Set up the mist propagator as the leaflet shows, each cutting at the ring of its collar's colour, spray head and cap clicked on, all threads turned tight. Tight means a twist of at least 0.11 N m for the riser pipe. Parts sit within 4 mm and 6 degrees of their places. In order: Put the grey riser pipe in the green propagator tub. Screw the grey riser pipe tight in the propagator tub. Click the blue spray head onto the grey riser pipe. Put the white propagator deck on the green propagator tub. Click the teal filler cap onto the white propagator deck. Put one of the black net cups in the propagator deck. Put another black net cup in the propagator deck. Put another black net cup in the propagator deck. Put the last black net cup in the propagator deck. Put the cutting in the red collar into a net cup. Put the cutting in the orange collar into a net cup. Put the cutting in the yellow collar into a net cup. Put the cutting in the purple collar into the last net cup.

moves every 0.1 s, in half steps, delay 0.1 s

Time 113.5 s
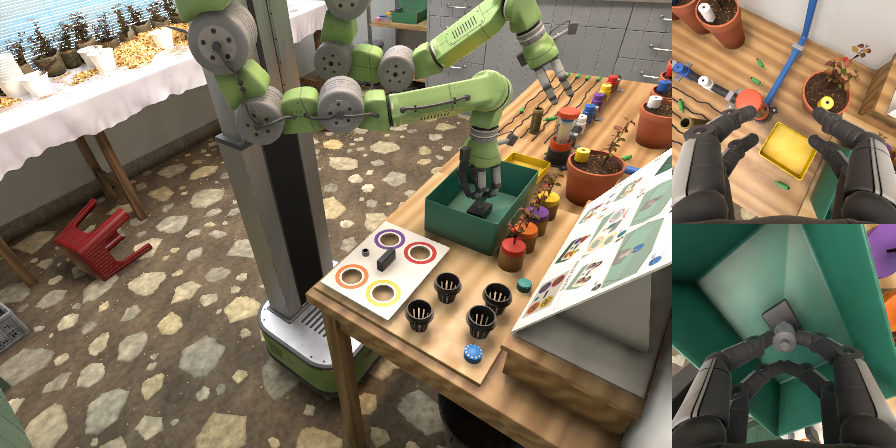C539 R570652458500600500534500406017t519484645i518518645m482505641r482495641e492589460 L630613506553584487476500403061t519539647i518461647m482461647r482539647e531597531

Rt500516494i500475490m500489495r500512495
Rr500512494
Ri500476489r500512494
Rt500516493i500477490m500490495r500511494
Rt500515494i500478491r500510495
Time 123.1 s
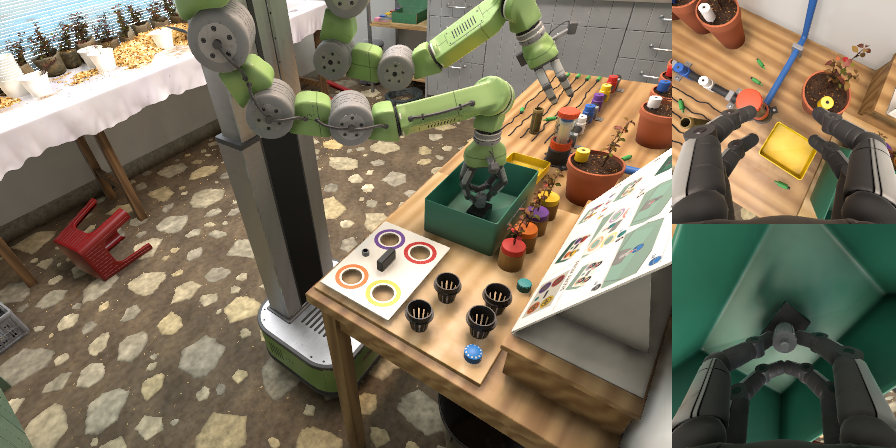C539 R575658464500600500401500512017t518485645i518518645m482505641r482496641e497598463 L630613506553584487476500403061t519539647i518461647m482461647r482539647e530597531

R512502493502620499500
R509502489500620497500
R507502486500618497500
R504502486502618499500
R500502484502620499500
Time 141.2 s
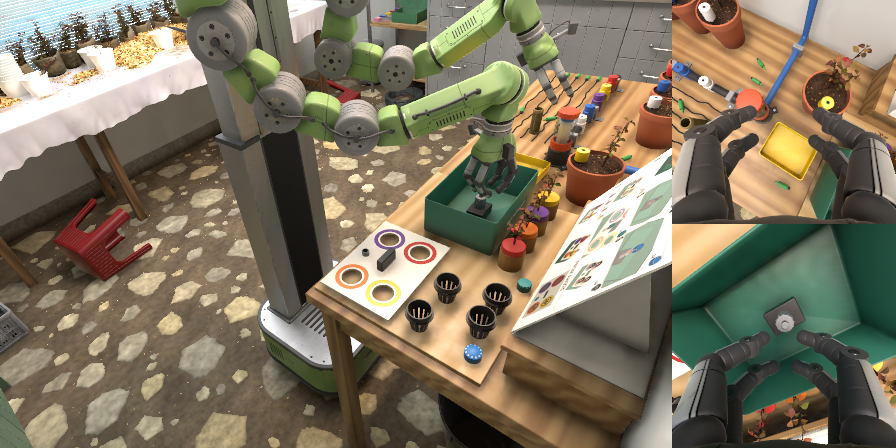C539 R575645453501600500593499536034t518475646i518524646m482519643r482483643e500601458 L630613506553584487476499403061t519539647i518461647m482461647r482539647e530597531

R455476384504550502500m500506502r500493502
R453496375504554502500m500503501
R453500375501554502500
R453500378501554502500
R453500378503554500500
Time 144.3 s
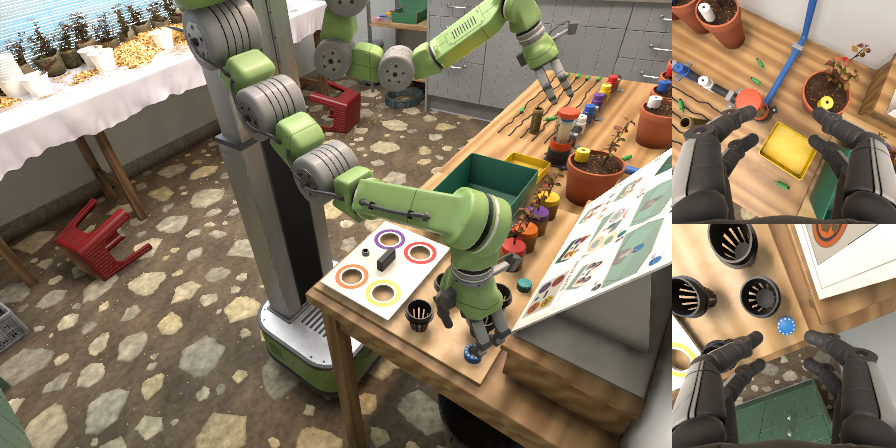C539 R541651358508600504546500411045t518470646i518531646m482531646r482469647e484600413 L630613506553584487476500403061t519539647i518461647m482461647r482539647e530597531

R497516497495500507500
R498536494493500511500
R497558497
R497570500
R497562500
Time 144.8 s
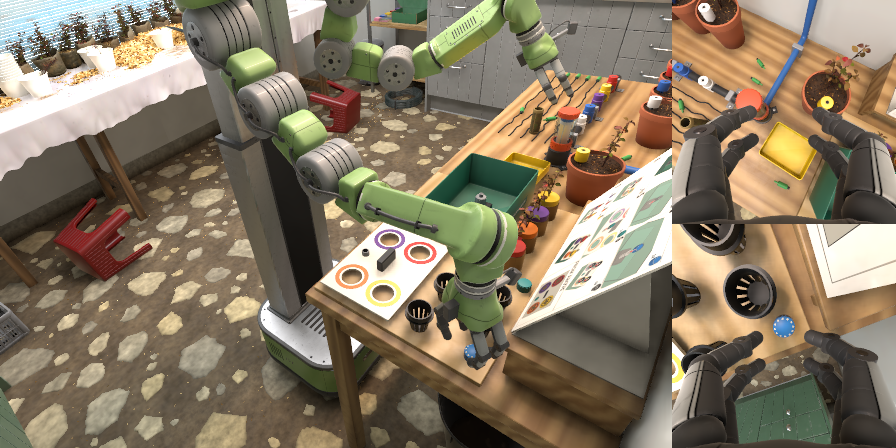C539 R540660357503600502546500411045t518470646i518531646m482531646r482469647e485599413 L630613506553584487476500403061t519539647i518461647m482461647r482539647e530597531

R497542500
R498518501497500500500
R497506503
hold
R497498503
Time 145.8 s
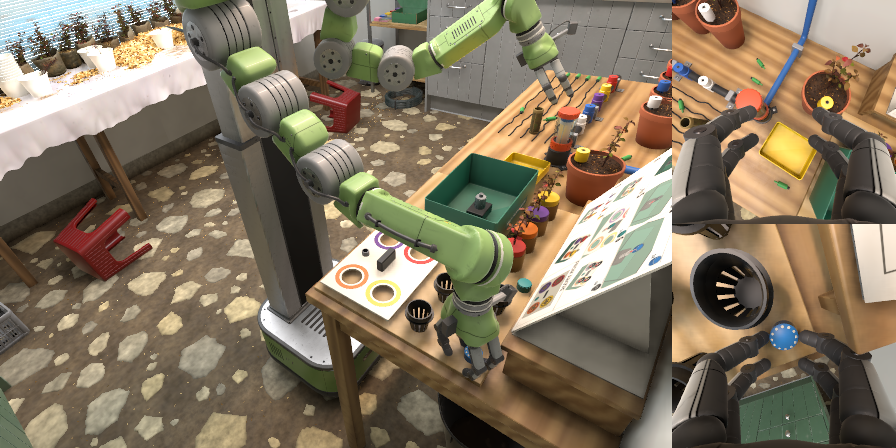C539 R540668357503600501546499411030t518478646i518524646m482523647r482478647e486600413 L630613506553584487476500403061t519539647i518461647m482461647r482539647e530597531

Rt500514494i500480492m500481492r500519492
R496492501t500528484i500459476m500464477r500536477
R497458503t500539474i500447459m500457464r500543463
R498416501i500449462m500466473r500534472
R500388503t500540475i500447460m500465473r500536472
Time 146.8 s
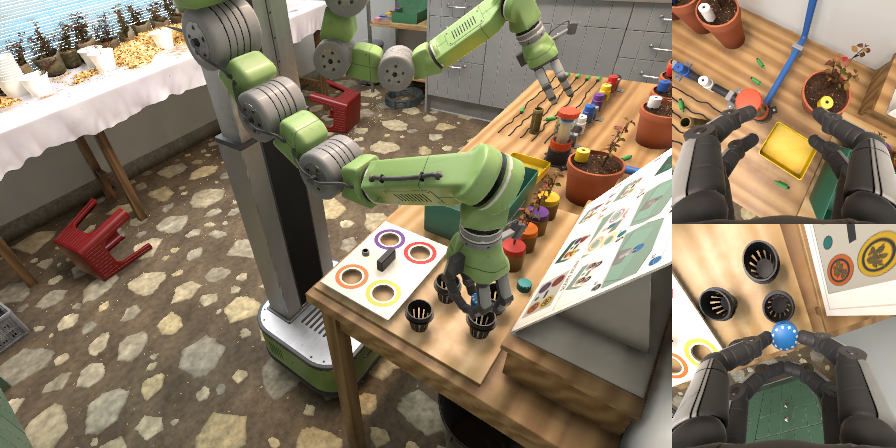C539 R544641368503600500551499414024t518481645i518522646m482505640r482496640e487600417 L630613506553584487476500403061t519539647i518461647m482461647r482539647e530597531

R535498619503482500500
R535498619503482500500
R535498619501482502500
R535500619501482502500
R535498619502482499500
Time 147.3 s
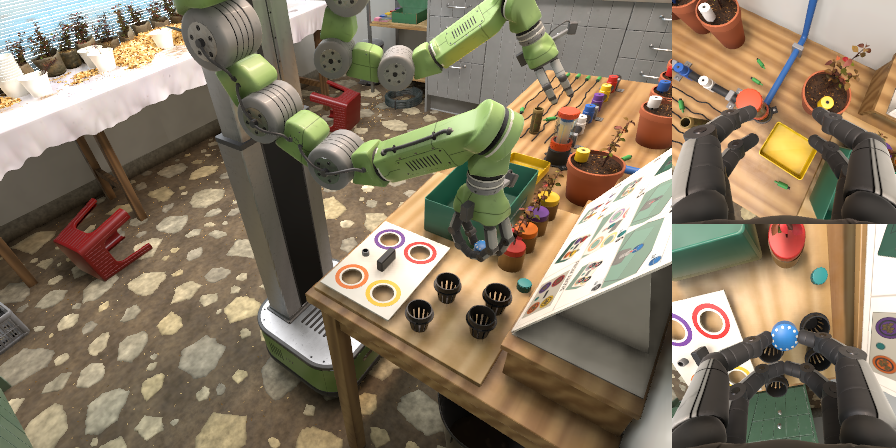C539 R554641399502600501564499423024t518481645i518522646m482505640r482496640e489605432 L630613506553584487476500403061t519539647i518461647m482461647r482539647e530597531

R534498618502482499500
R532498616501482502500
R534498615501482502500
R534498615502482499500
R535498617502482499500
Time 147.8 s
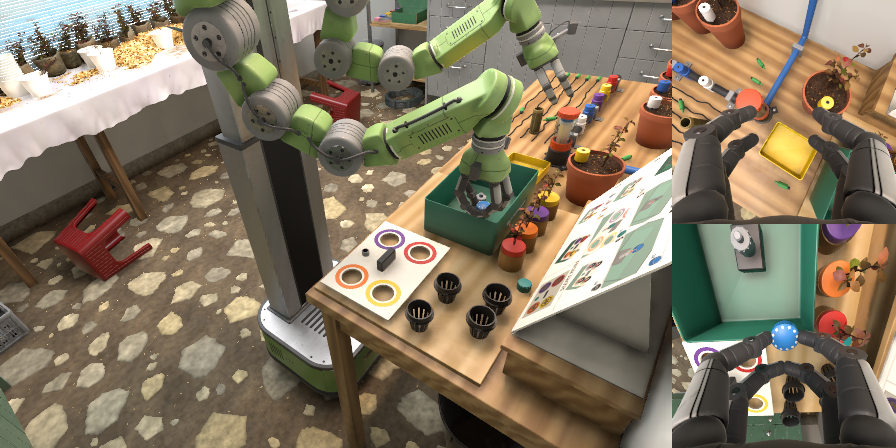C539 R563641430501600502576500435024t518481645i518522646m482505640r482496640e492607446 L630613506553584487476500403061t519539647i518461647m482461647r482539647e530597531

R534500615502482499500
R529508606502484499500
R519528575502488499500
R509544539
R502534512502498499500
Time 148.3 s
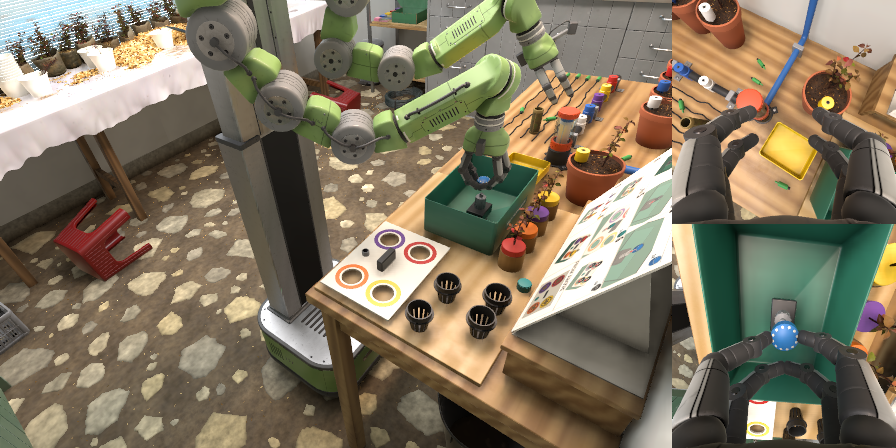C539 R571645456501600502584500446024t518481645i518522646m482505640r482496640e497607458 L630613506553584487476499403061t519539647i518461647m482461647r482539647e530597531

hold
R496498498
hold
hold
hold
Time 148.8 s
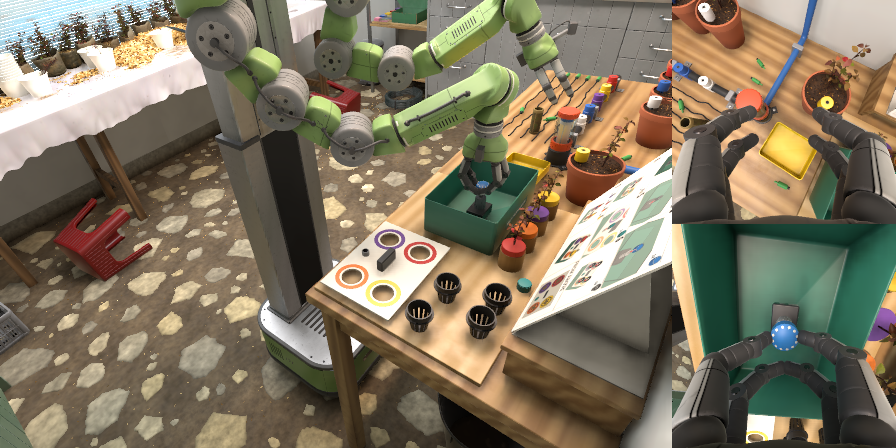C539 R572648457502600503584500446024t518481645i518522646m482505640r482496640e497609459 L630613506553584487476500403061t519539647i518461647m482461647r482539647e530597531

hold
R497498497
hold
hold
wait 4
R494506500
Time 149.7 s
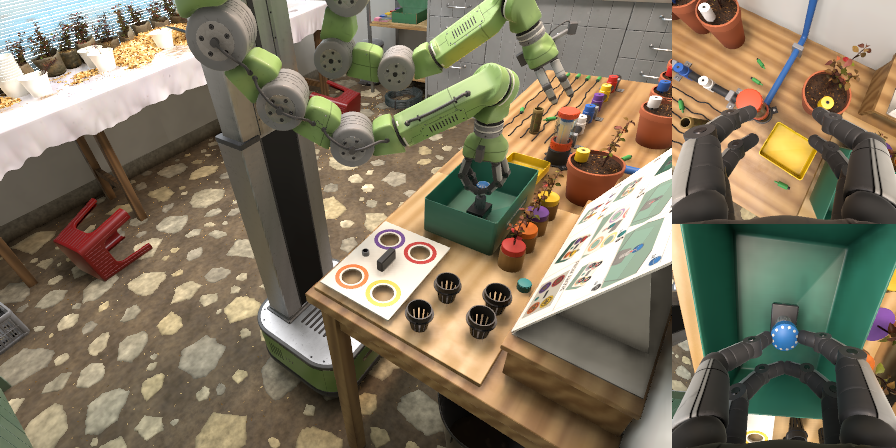C539 R572648456502600503584500446024t518481645i518522646m482505640r482496640e497609459 L630613506553584487476499403061t519539647i518461647m482461647r482539647e530597531

R494514500
R494516500t500539477r500536472
R494514500
R496518501
R497522500
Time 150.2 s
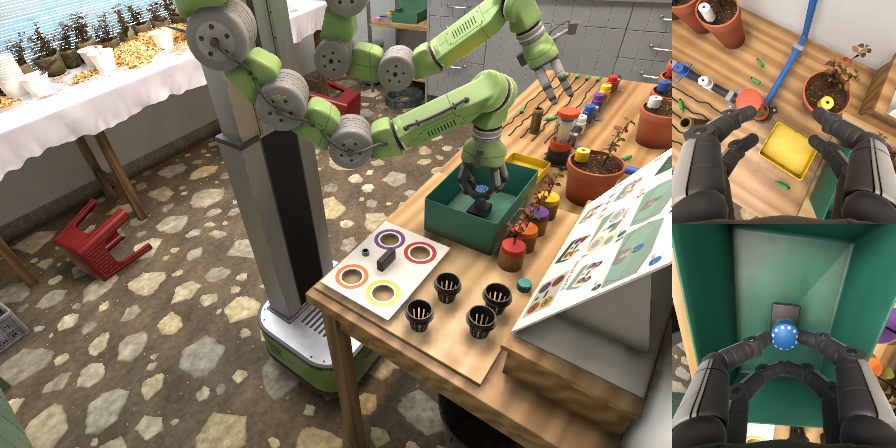C539 R571652456502600503584500446024t518481645i518521646m482505640r482496640e496610459 L630613506553584487476500403061t519539647i518461647m482461647r482539647e530597531

R496528498
R496534498
R496532498t500540475i500447461
R494522500
R494516500
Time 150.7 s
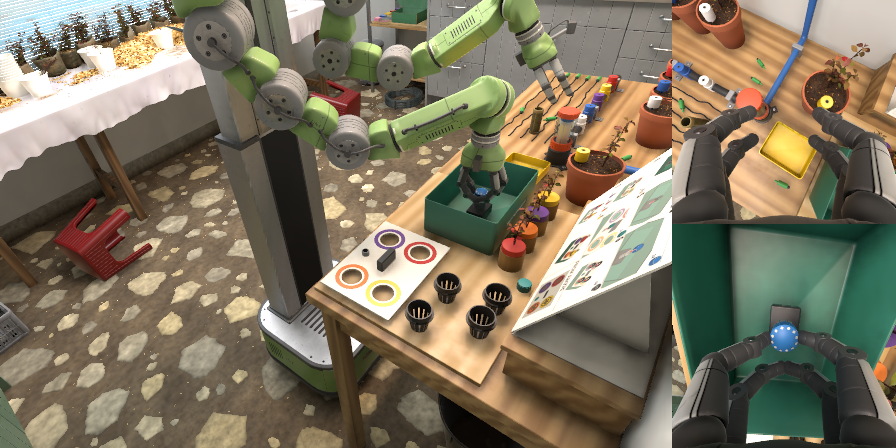C539 R571654456503600503584499446024t518481645i518521645m482505640r482496640e495610458 L629613506553584487476500403061t519539647i518461647m482461647r482539647e531597530

R496510498
R496504498
R494502500
R494502500498500501500
hold
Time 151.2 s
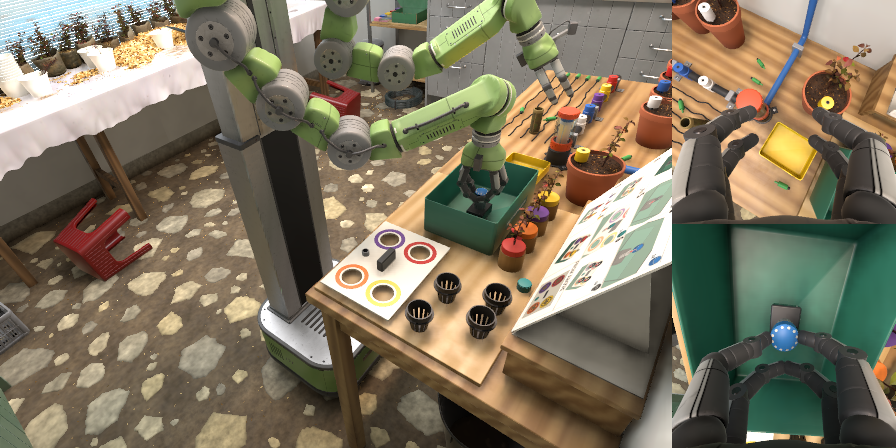C539 R571653456502600503584500446024t518481645i518521645m482505640r482496640e495611458 L630613506553584487476499403061t519539647i518461647m482461647r482539647e531597530

hold
R497498500500500500500
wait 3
R497500500t500526488i500463482m500476486r500524485
R496502498t500505498i500492498m500495498r500505498
Rt500499500i500500501m500501500r500499500
R496496498t500499500i500501500m500502500r500498500
R497460500t500499500i500501500m500502500r500498500
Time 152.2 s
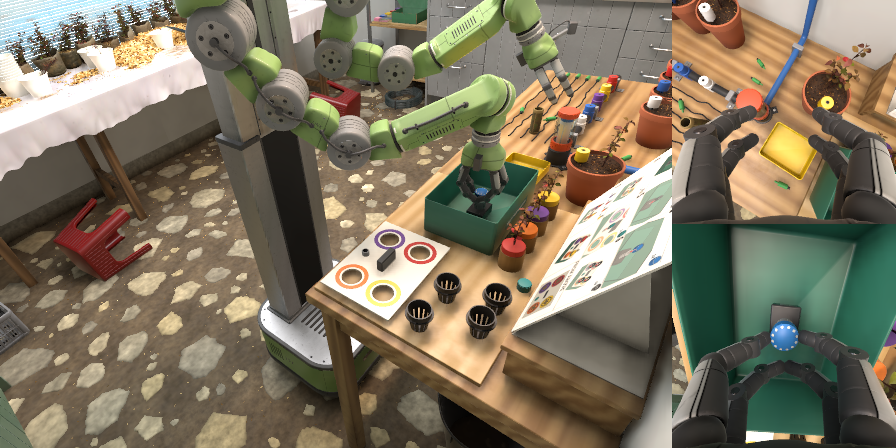C539 R571653456502600503584500446029t518479646i518523647m482507641r482494641e495611459 L630613506553584487476499403061t519539647i518461647m482461647r482539647e530597531

R494422500498496501500t500498499i500501499m500502499r500498499
R482424491498480501500t500492500i500506500m500513502r500487502
R469450484500460500500t500488501i500510500m500521504r500479504
R461466478501448502500t500492501i500508500m500520504r500479504
R449482470500432503500i500504500m500513503r500486503
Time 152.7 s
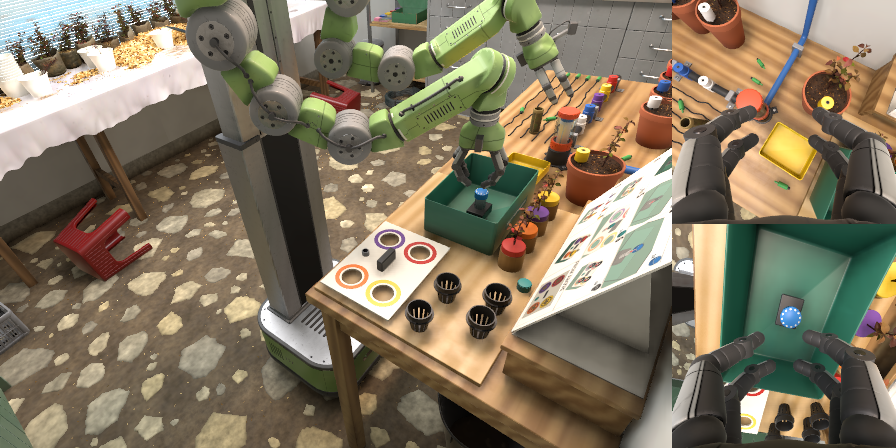C539 R567639454502600503593499463045t518469646i518530646m482522644r482478644e495607458 L630613506553584487476499403061t519539647i518461647m482461647r482539647e530597531

R435500463498414501500m500507502r500493502
R428508458498402501500r500496501
R427510457498398501500
R427510457498398501500t501499500m500501500
R428510458500398500500
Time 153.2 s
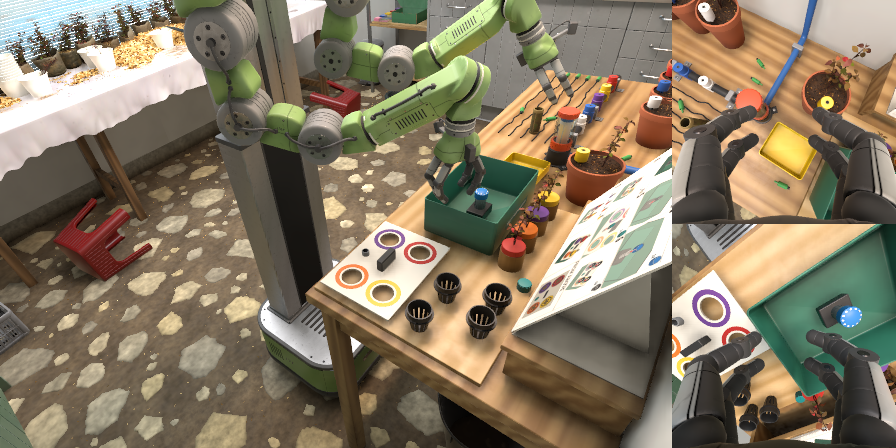C539 R550640444499600502590500543049t518468646i518533646m482532647r482467647e481603455 L630613506553584487476499403061t519539647i518461647m482461647r482539647e531597531

R430510457500398500500
R430512457497398500500
R427512457497398500500
R427512457500398500500
R427512457500398500500
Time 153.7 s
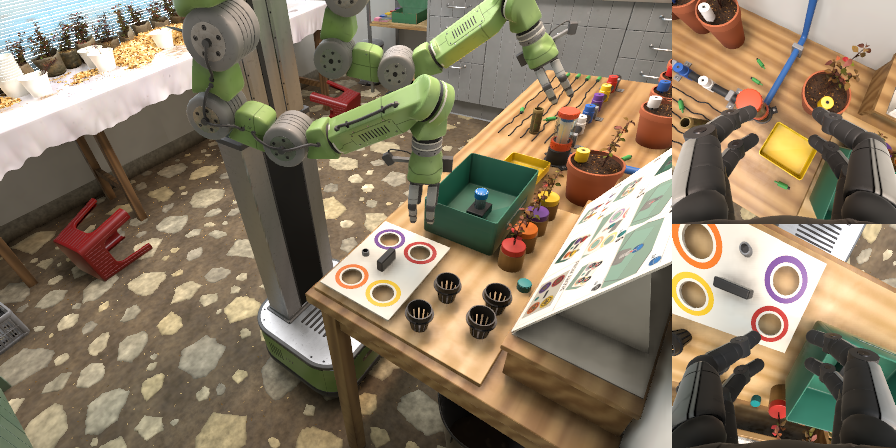C539 R532643432499600500520500598050t519467646i518533646m482533646r482467646e463602455 L630613506553584487476499403061t519539647i518461647m482461647r482539647e531597531

R428510458500398500500
R428514458500398500500e448496510
R430518460500402500500e455508512
R445534468498422501500
R465552480498450501500
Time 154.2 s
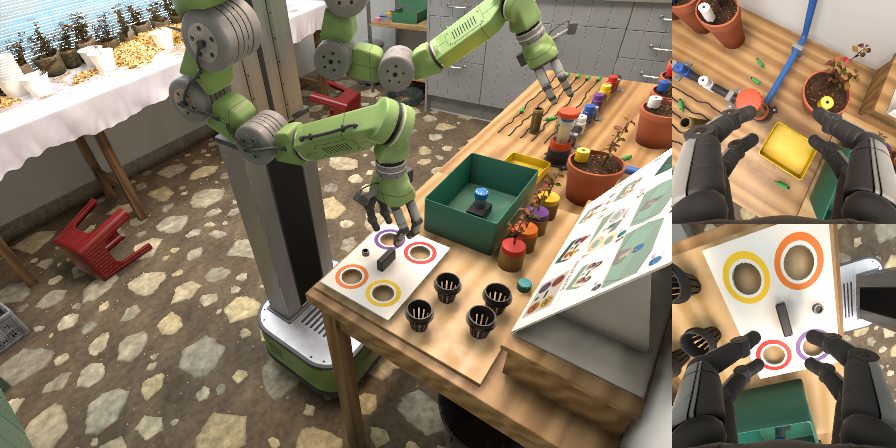C539 R514647421500600501435500576050t519467646i518533646m482533646r482467646e449601457 L630613506553584487476500403061t519539647i518461647m482461647r482539647e531597531

R482542491498476501500
R493518498
hold
hold
hold
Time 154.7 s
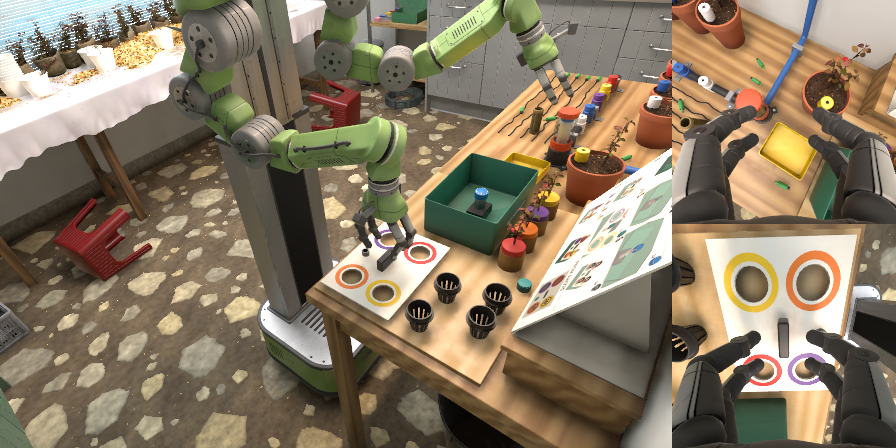C539 R511654420499600500424500565050t519467646i518533646m482533646r482467646e445604458 L630613506553584487476500403061t519539647i518461647m482461647r482539647e531597530

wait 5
R498500501
hold
hold
hold
R499526498500498497500t500505500i500495500m500495500r500505500
R499550498t500511500i500489500m500489500r500511500
R498550501t500512500i500489500m500488500r500512500
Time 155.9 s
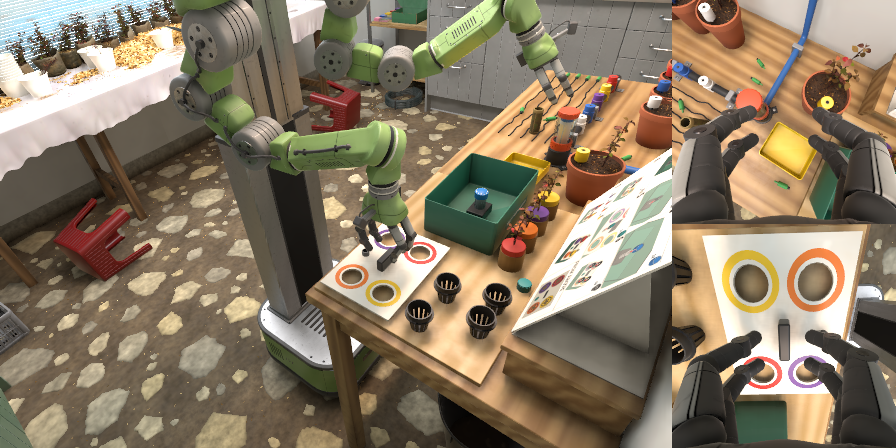C539 R511658420500600500424500564045t519470646i518530646m482530646r482469647e445605458 L630613506553584487476500403061t519539647i518461647m482461647r482539647e531597530

R498534501t500512500i500489500m500488500r500512500
R498518501t500512500i500489500m500488500r500512500
Rt500505500i500495500m500495500r500505500
Rt500510496i500484494m500484494r500516494
Rt500524487i500466481m500466480r500534480
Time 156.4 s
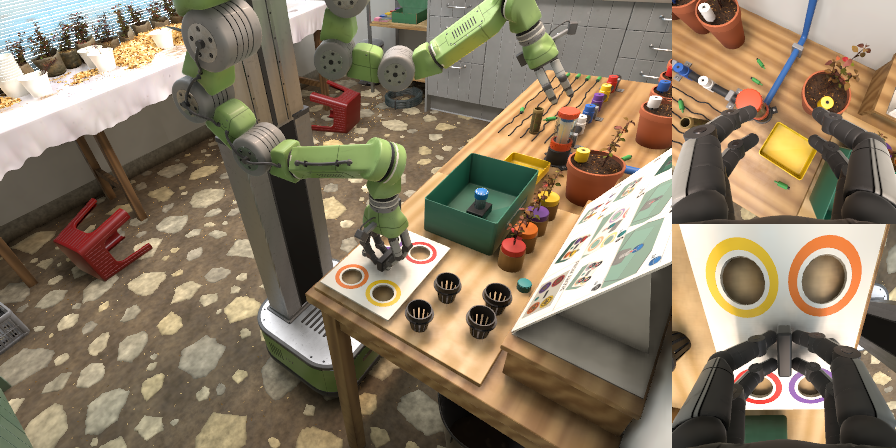C539 R511664420501600500423500564015t519486647i518516646m482515647r482485647e445609459 L630613506553584487476500403061t519539647i518461647m482461647r482539647e531597530

Rt500535476i500453464m500452463r500548463
Rt499537474i500452460m500451459r500549459
Rt499536475i500452461r500548460
R497490500
R498456501
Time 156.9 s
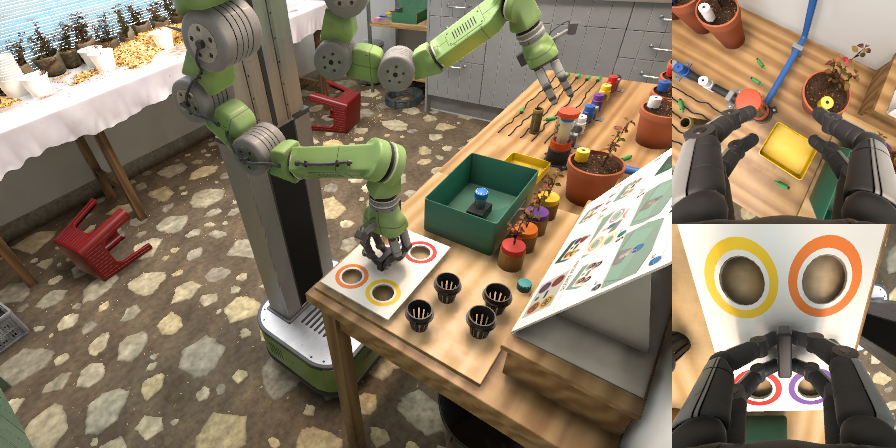C539 R511664420501600500423500564009t518488645i518513645m482513645r482488645e444609459 L630613506553584487476500403061t519539647i518461647m482461647r482539647e531597530

R501416502
R513390510
R527384519e532460486
R551396536e551468480
R574418548
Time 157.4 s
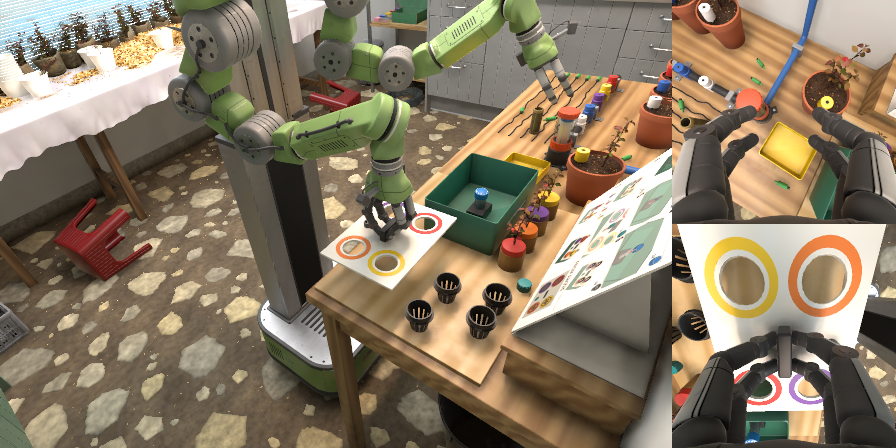C539 R515641422501600499424501564009t518488645i518513645m482513645r482488645e448601457 L630613506553584487476500403061t519539647i518461647m482461647r482539647e531597530

R591448559
R599474566
R603492567
R602502569e583488503
R602506569e581482510
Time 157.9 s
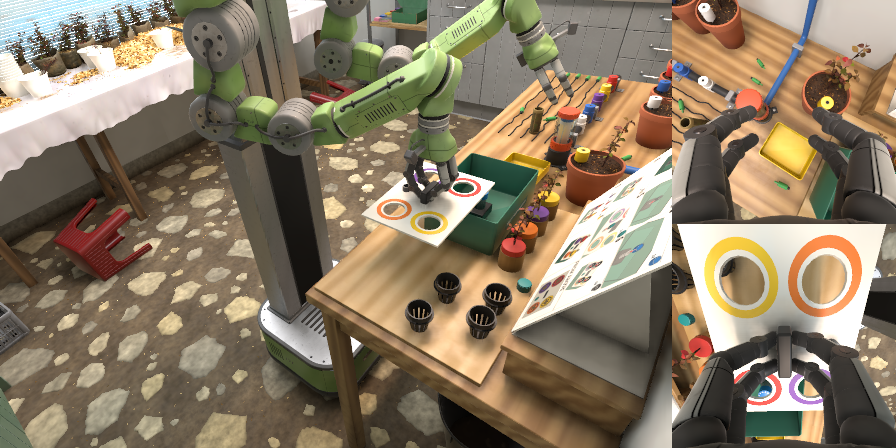C539 R540633438499600500423500564009t518488645i518513645m482513645r482488645e467596455 L630613506553584487476500403061t519539647i518461647m482461647r482539647e531597530

R602504569e584482516
R602504569
R601504567
R586504556
R564502543
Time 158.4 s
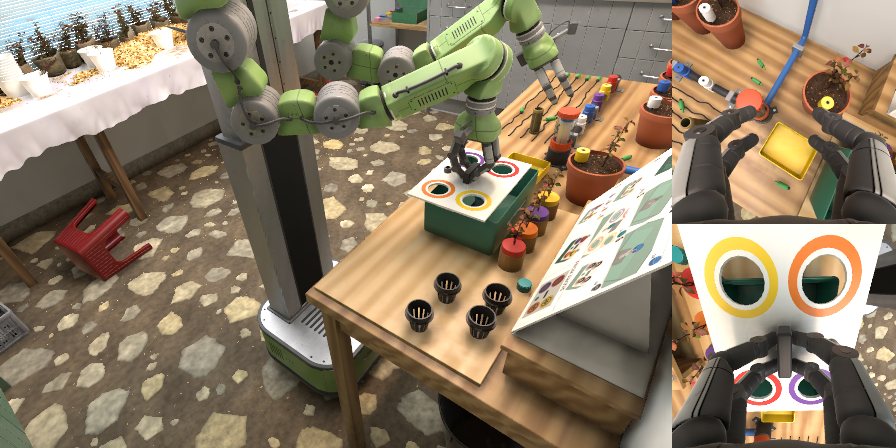C539 R567635456499600500423499564009t518488645i518513645m482513645r482488645e490591459 L630613506553584487476500403061t519539647i518461647m482461647r482539647e531598530

R533498524
hold
R497498500
hold
hold
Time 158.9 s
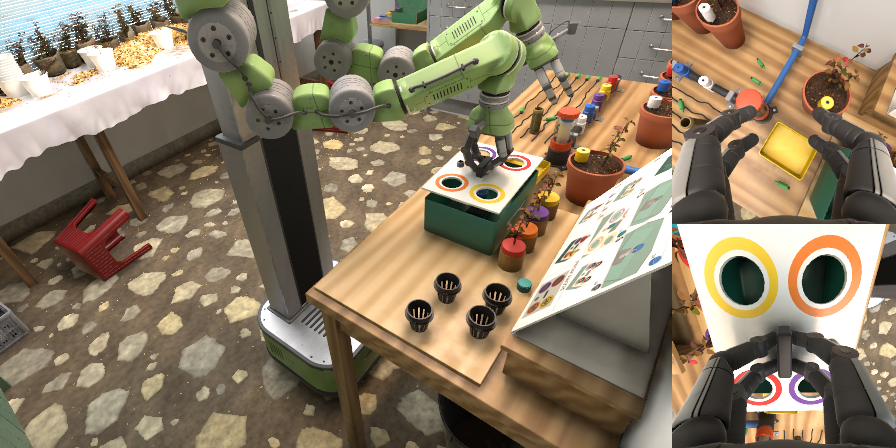C539 R574635460500600500423500564009t518488645i518513645m482513645r482488645e498589461 L630613506553584487476500403061t519539647i518461647m482461647r482539647e531597531

hold
hold
hold
hold
hold
hold
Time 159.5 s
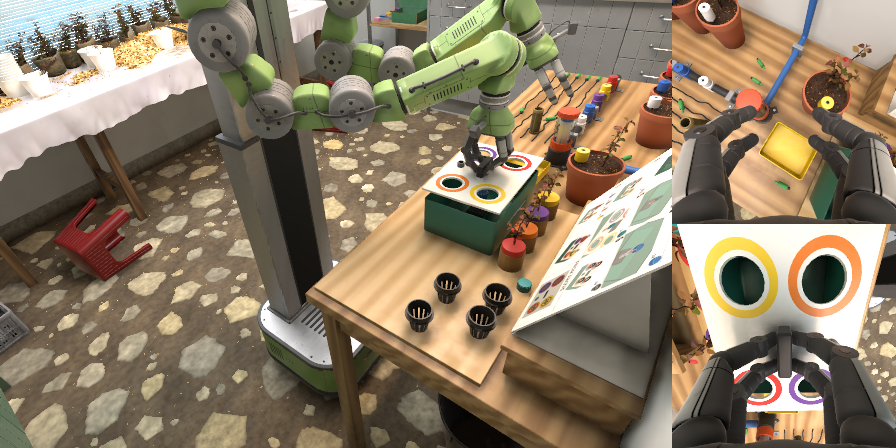C539 R574635460500600500423500564009t518488645i518513645m482513645r482488645e498589461 L630613506553584487476500403061t519539647i518461647m482461647r482539647e531597531

R496498498
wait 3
R497504500
R497512500500498500500
R497516500
R497514500
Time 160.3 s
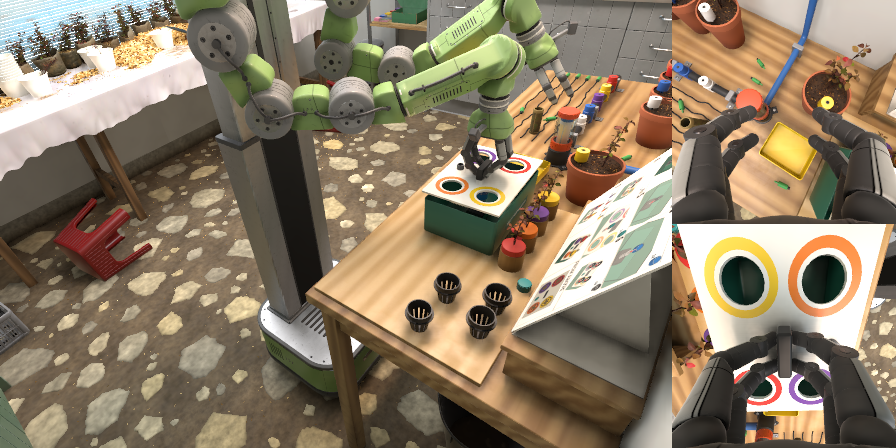C539 R574637460500600500423500564009t518488645i518513645m482513645r482488645e498590461 L630613506553584487476500403061t519539647i518461647m482461647r482539647e531597531

R497514500
R496516498
R497514500
R497512500
R497506500
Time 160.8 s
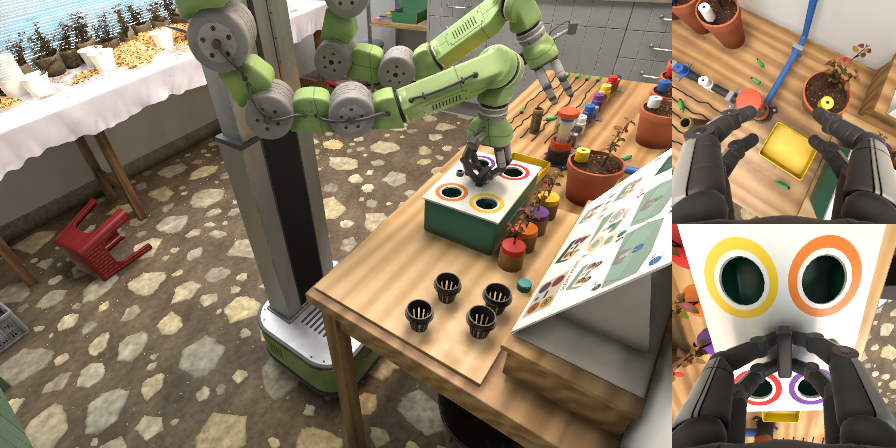C539 R574642460500600500423500564009t518488645i518513645m482513645r482488645e498592461 L630613506553584487476500403061t519539647i518461647m482461647r482539647e531597531

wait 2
R496502498t500519490i499471484m499471484r499528484
Rt500500501i500499500m500499500r500501500
Rt500499500i500501500m500501500r500499500
R496496498t500499500i500501500m500501500r500499500
R497462500t500499499i500501500m500501500r500499500
R498424494500498500500t500498500i500501500m500501500r500499500
R500412466500482500500t500490500i500509500m500509500r500490500
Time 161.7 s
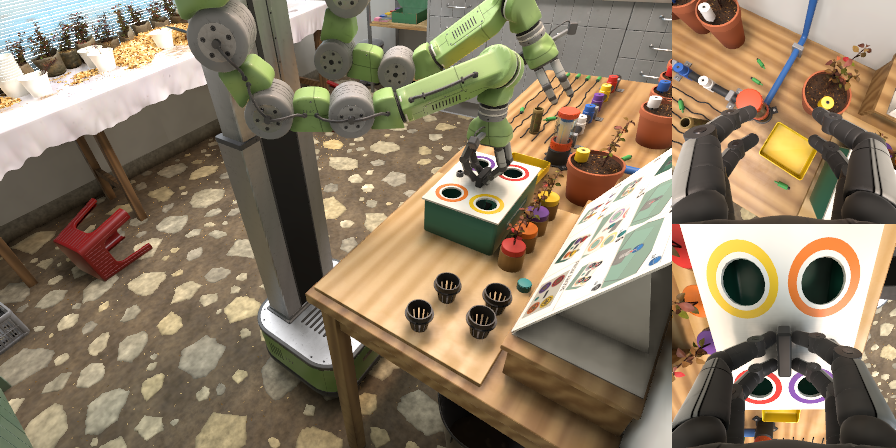C539 R574639460500600500423500564015t518485646i518516646m482516646r482485646e498591461 L630613506553584487476500403061t519539647i518461647m482461647r482539647e531598530

R502434431498464501500i500509501
R506468398497450503500t500493501r500492501
R508494381497440503500
R508506376496436501500t500499501m500502501
R508506376494436500500r500499500
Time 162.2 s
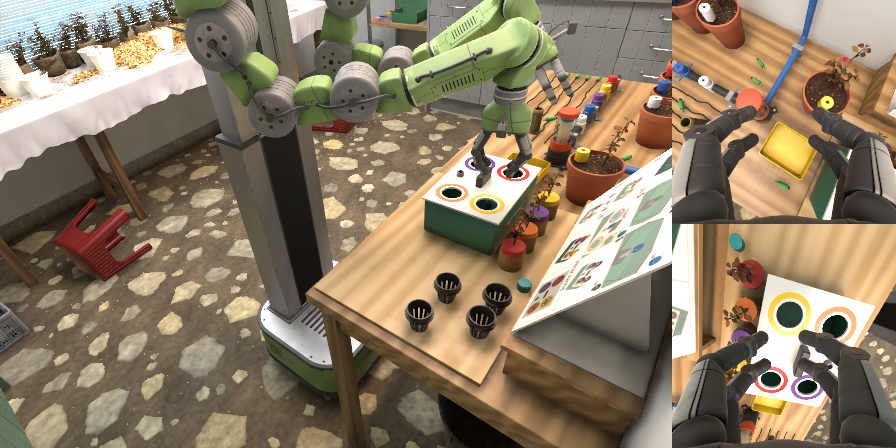C539 R576626440499600499406500534033t518475646i518525646m482524646r482476646e501579452 L630613506553584487476499403061t519539647i518461647m482461647r482539647e531597530

R508506379494436500500
R506508380494436500500
R505522391495444497500
R505542410495454497500
R502568446496472498500
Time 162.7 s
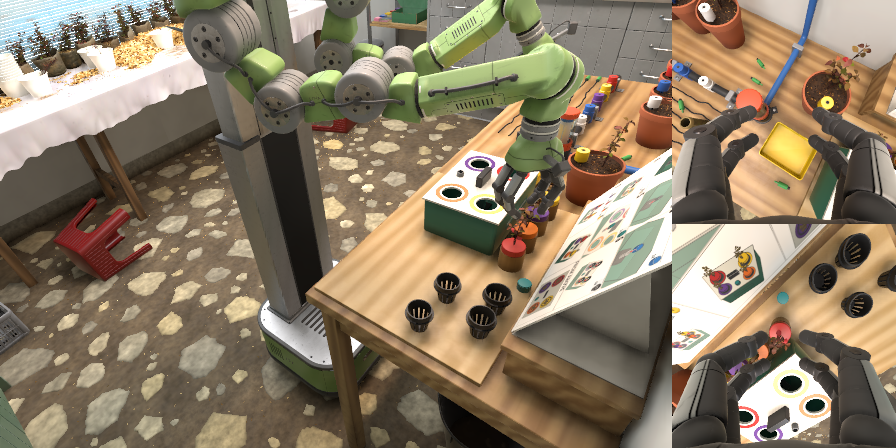C539 R578629409501600495402500478034t518475647i518525647m482526647r482475647e505574438 L630613506553584487476499403061t519539647i518461647m482461647r482539647e531597531

R500586482499488498500
R497586500
R498572504
R498542504
hold
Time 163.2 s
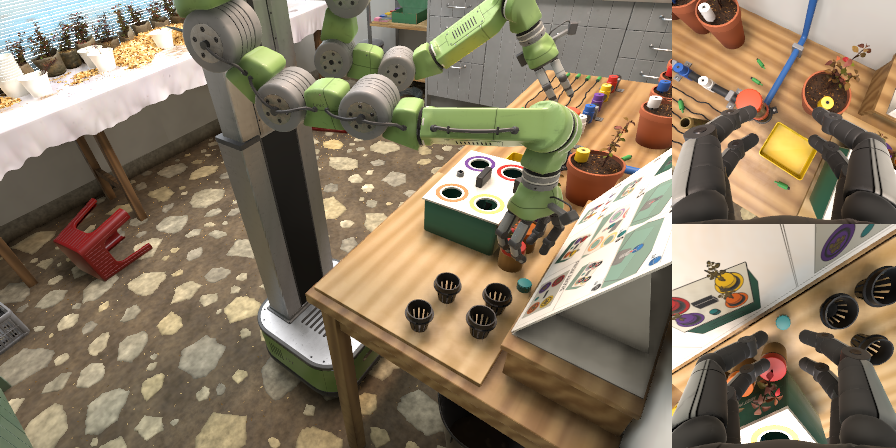C539 R579649401502600494406499466034t518475647i518525647m482526647r482475647e506581434 L630613506553584487476500403061t519539647i518461647m482461647r482539647e531597531

hold
R496500501
hold
hold
hold
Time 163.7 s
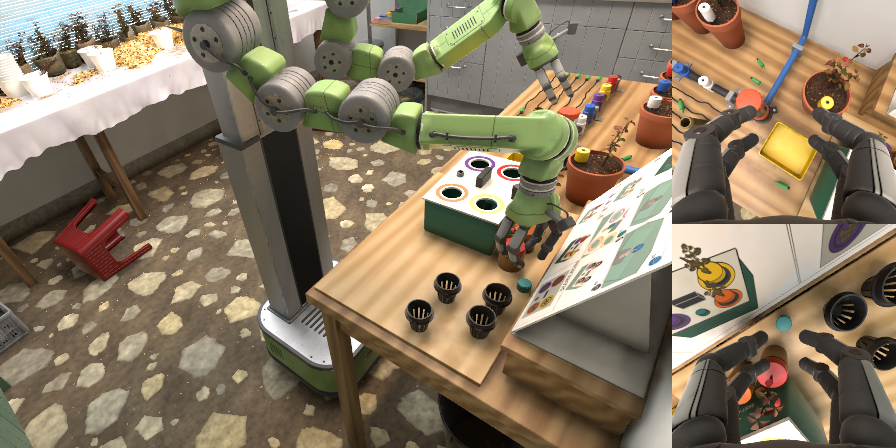C539 R579651402502600494406500466034t518475647i518525647m482526647r482475647e506582435 L630613506553584487476500403061t519539647i518461647m482461647r482539647e531597531

hold
R496528501
R496560501500498500500
R496570501
R500558500
R497544500
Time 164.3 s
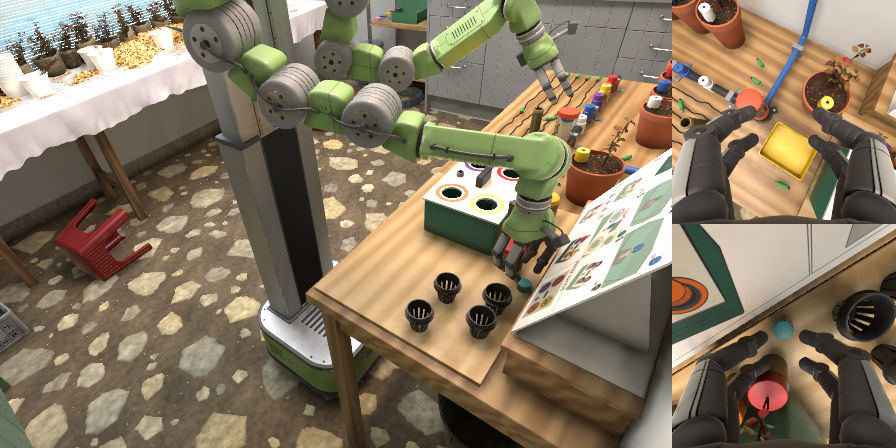C539 R579663402502600494406499465034t518475647i518525647m482526647r482475647e507584434 L630613506553584487476500403061t519539647i518461647m482461647r482539647e531597531

R496530501
Rt500499500
R497504500
hold
hold
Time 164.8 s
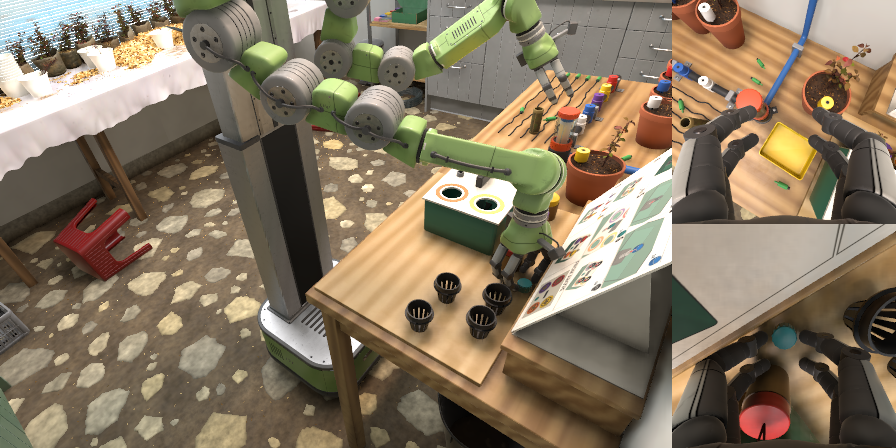C539 R579669402502600494406500465034t518475647i518525647m482526647r482475647e509585434 L630613506553584487476500403061t519539647i518461647m482461647r482539647e531597531

Rt500503500i500497500m500497500r500503500
Rt500509500i500492500m500491500r500508500
Rt500503500i500498500m500497500r500503500
Rt500511496i500483494m500483494r500517494
Rt500523489i500467483m500468483r500532484
R494490500t500529484i500459476m500461476r500538477
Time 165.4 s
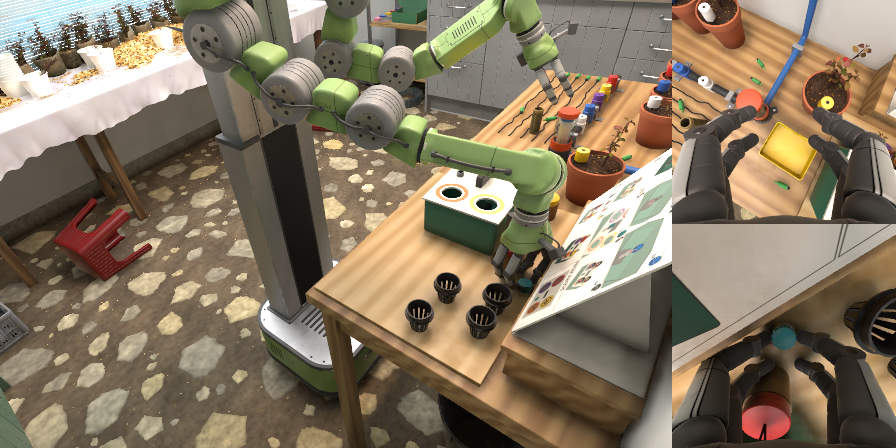C539 R580669402502600494406500465023t518481646i518520646m482518646r482482645e509585434 L630613506553584487476500403061t519539647i518461647m482461647r482539647e531597531

R496456501t500531483i500458474m500473482r500524486
R496416501t500532482i500456472m500473482r500524486
R497386503t500533480i500453468m500471479r500527483
R493376504500498500500t500536477i500451464m500468475r500535473
R492376512500496500500t500537476i500450462m500467473r500536471
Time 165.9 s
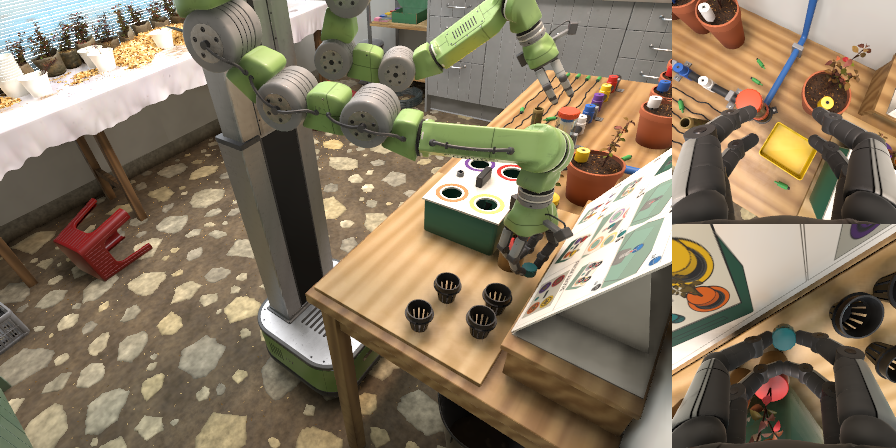C539 R579654402503600493406500465020t518483645i518518645m482503640r482494641e506583435 L630613506553584487476500403061t519539647i518461647m482461647r482539647e531597531

R488386529501492502500i500449462
R479418565501480502500t500536477
R469454597501468502500
R461484616500464503500
R460500620500462503500
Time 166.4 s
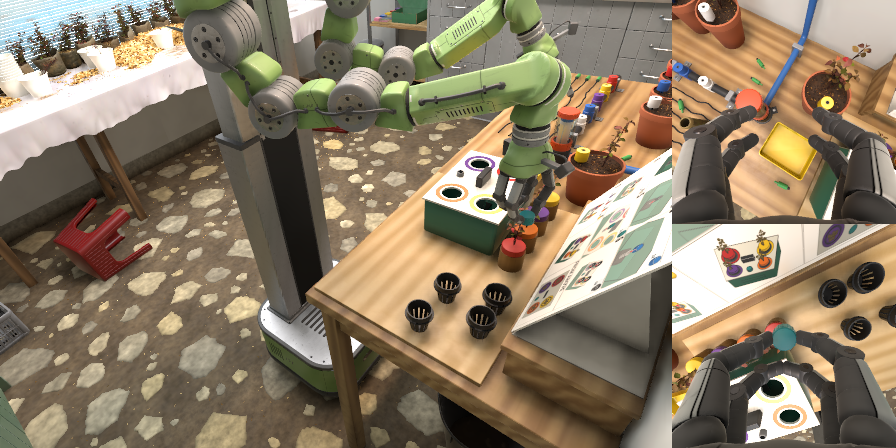C539 R576630414504600494412501452019t518483645i518518645m482503640r482494641e500579442 L630613506553584487476500403061t519539647i518461647m482461647r482539647e531597531

R460508620501460502500
R461508619501462502500
R463508617501462502500
R463508617501460502500
R461508621501460502500
